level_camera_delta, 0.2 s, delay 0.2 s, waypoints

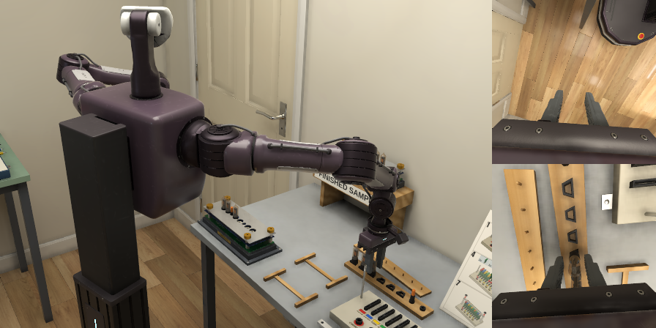R 382 896 1226, 0 100 0, -82 0 -57, 34. L -306 778 1732, 0 100 0, -62 0 -78, 36. Base. Camera 1741, 0 42 91, 100 -1 0

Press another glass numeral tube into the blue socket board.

R500499500500501500474 L500500500499500500500 B500500500
